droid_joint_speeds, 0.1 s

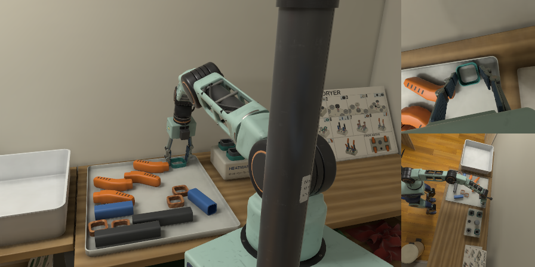R joints 8 75 -24 42 30 52 -16, 758 -208 30, 26 -5 -97, -20 -98 0, 65. Torso joints 419. Base. Camera -317 415 608, 77 -52 -35, -56 -83 1

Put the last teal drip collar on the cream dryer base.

[0.00, 0.00, 0.00, 0.00, 0.00, 0.00, 0.00, 0.82, 0.000, 0.000, 0.000, 0.00]
